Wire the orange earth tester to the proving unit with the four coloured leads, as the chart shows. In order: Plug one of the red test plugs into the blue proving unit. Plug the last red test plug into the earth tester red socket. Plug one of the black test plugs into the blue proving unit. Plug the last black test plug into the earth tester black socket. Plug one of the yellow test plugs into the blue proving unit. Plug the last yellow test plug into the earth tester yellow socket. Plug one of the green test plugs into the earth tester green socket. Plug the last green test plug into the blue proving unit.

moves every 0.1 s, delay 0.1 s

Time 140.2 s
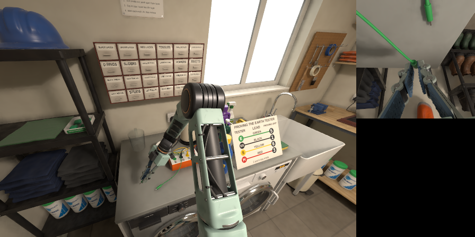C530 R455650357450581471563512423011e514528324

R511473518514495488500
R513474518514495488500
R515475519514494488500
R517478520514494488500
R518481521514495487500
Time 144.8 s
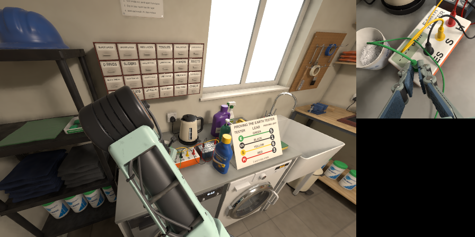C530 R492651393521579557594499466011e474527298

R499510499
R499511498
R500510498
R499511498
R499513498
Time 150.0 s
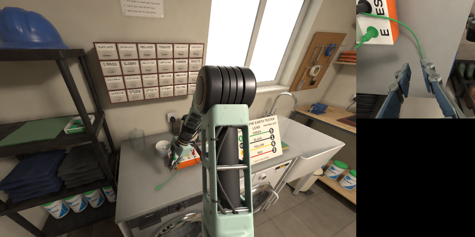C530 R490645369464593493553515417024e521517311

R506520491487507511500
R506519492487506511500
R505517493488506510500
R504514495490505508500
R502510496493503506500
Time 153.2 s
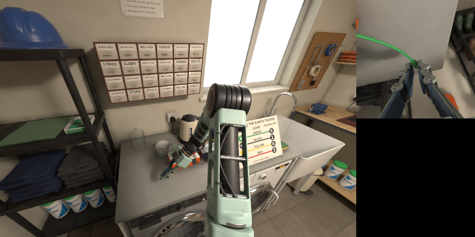C530 R481650362438575479535503406011e531530327

R531466524506500482500
R533470526506500482500
R536473528507500482500
R537475529506500483500
R539477531506500482500
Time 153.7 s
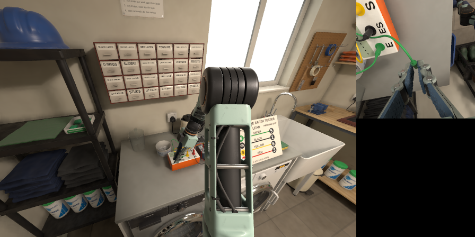C530 R499633376466593490536503407011e523518312

R540482531506499482500
R542484533507499481500
R542487534507500482500
R541490534507500482500
R542493534507499482500
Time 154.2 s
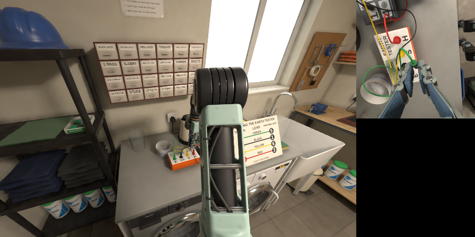C530 R521624394498600502537502407011e519518312

R542497534507499482500
R542500534507500482500
R542504533508500481500
R541509532508499481500
R538517528507499481500
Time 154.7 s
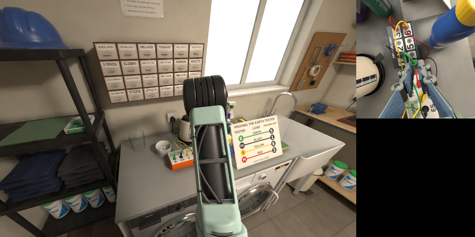C530 R544623412531594514538502408011e514524320

R533525523506499483500
R524538516505499485500
R514545508504500489500e481526520
R506541502503500493500
R502533500
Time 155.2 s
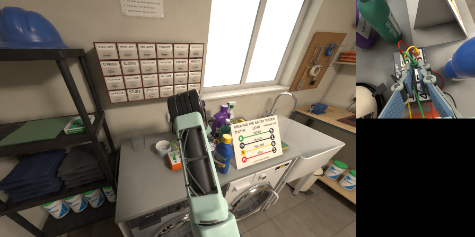C530 R557640421553581522539500408011e506536331

R500518499
R500506499500500499500
hold
hold
hold
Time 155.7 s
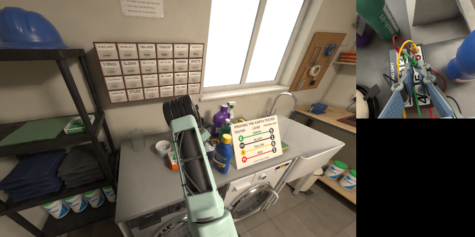C530 R557647421555580523539500408011e502541335

R500502500
R500504500
R499505499
R499505499
R499505499
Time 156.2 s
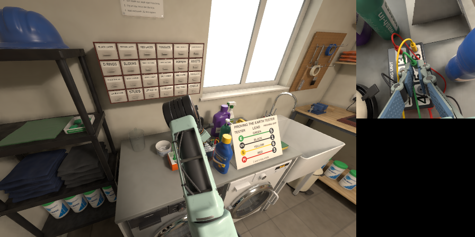C530 R557648421555580523539500408011e502542335

R500505499
R500505499
R500505500
R501504500
R502503501
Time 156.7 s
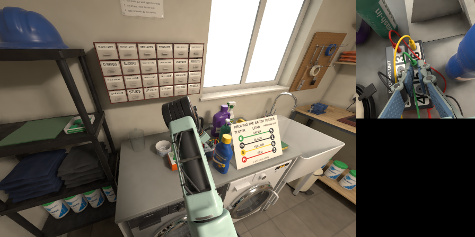C530 R557651421555580523539500408011e501543336

R501504500
R500505500
R500505499
R499507499
R499508499
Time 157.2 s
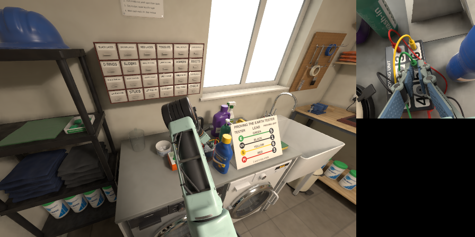C530 R557652421556580524539500408011e501544337

R499508499
R499509499
R499510499
R499512499
R498513499
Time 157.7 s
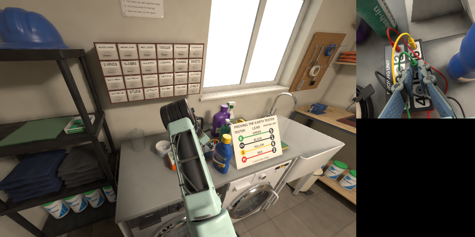C530 R557654422556579524539500408011e500546338

R498511499
R500501500499500501500
hold
hold
R499501500
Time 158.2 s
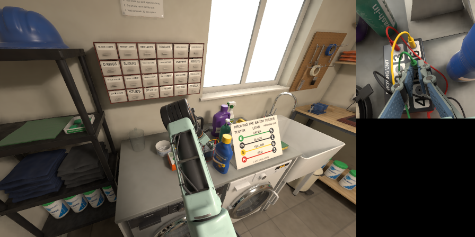C530 R557654421556579523539500408011e500546337

hold
hold
R499500499500500501500
R499499499
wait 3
R499499499499500501513
hold
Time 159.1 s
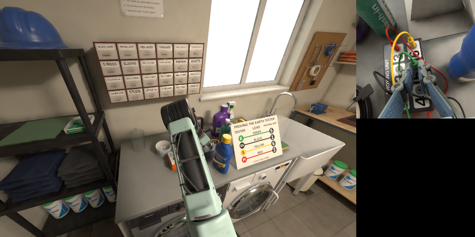C530 R557654421555580524539500408011e500546337

R499499500500500500500
hold
hold
R500499499
R496493498
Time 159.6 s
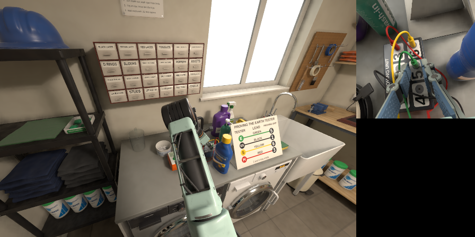C530 R557654421555580523539500408024e500545337

R489481496
R483470493
R478461491500499500500
R476459489500497500500
R473460488499495501500
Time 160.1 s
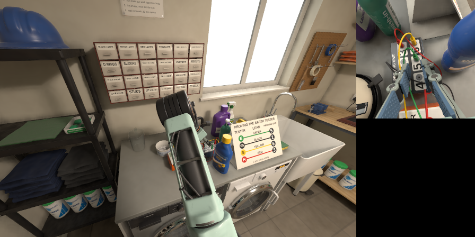C530 R549640417555580525540501409024e498537330

R471464485499493501500
R468468482499492501500
R465471479499494500500
R464475478499497500500
R463479477500498500500
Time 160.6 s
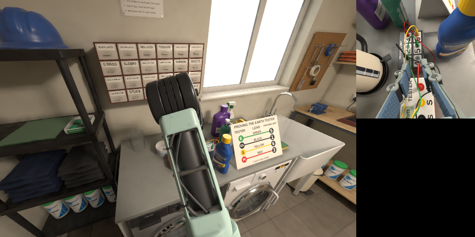C530 R531621407550581531551501414024e497522312

R461480475
R463481475499499499500
R462482476499499499500
R468485479500499499500
R475488484
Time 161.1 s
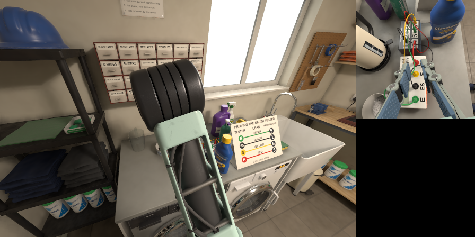C530 R511611394550580533554500416024e496515296

R484493490
R493498496
hold
hold
hold
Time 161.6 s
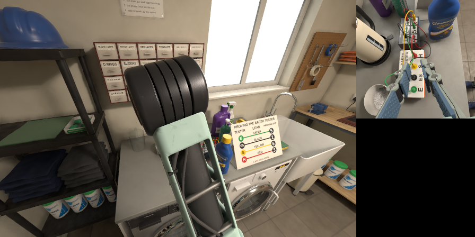C530 R505608390550580533554500416024e496514292

hold
hold
hold
hold
hold
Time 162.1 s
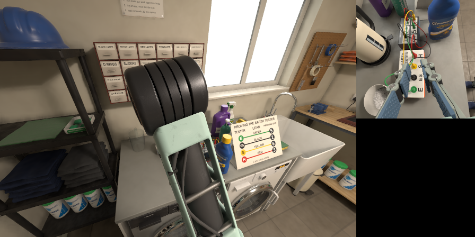C530 R505608390550580532554500416024e496514292

done
